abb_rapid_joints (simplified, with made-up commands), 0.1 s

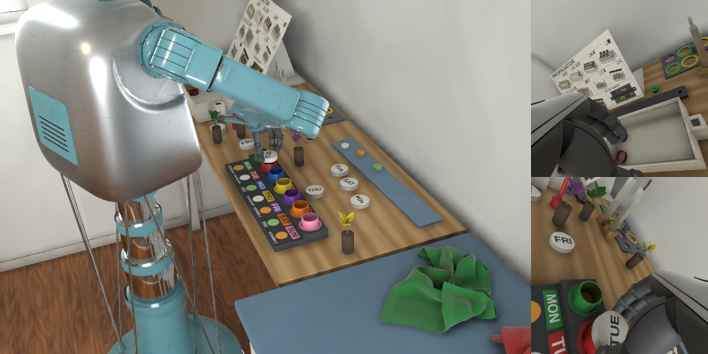R joints 54 37 -96 114 12 -68 82, 391 -99 75, -1 0 -100, 98 22 -1, 43, tips 15 17 125, 21 75 125, 4 75 125. L joints 19 57 -8 112 45 -77 28, 472 400 243, 0 0 -100, -100 -8 0, 47, tips 15 -16 125, 21 -78 126, 4 -78 126. Torso joints 413. Base. Camera -688 -1311 983, 56 64 -52, 72 -69 -8
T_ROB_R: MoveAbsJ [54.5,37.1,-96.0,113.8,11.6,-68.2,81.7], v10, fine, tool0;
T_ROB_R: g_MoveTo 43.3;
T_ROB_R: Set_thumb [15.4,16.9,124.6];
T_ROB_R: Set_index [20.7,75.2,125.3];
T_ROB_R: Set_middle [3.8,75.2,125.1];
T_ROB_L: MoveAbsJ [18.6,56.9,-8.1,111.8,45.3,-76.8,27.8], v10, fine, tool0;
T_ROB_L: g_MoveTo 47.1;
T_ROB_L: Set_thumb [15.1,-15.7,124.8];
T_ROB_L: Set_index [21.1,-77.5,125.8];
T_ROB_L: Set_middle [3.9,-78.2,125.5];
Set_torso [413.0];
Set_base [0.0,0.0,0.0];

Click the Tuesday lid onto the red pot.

T_ROB_R: MoveAbsJ [54.3,37.0,-96.0,113.4,11.4,-68.0,81.7], v20, fine, tool0;
T_ROB_R: g_MoveTo 28.8;
T_ROB_R: Set_thumb [16.2,31.0,122.5];
T_ROB_R: Set_index [20.3,65.9,123.6];
T_ROB_R: Set_middle [4.1,70.1,124.1];
T_ROB_L: g_MoveTo 47.0;
T_ROB_L: Set_thumb [15.4,-15.0,124.8];
T_ROB_L: Set_index [21.1,-77.3,125.8];
T_ROB_L: Set_middle [4.0,-77.8,125.5];
Set_base [-0.1,-0.2,0.0];
